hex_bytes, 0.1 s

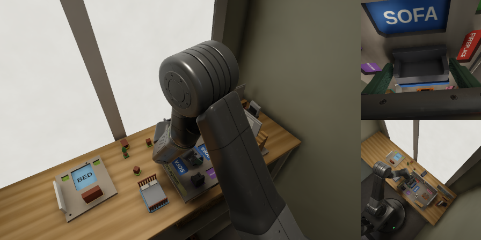R 42 686 493, 44 86 25, -50 0 86, 93. Base. Camera 731, -1 70 71, 100 2 0

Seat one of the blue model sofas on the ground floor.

8078047F17F66E5809286800800800
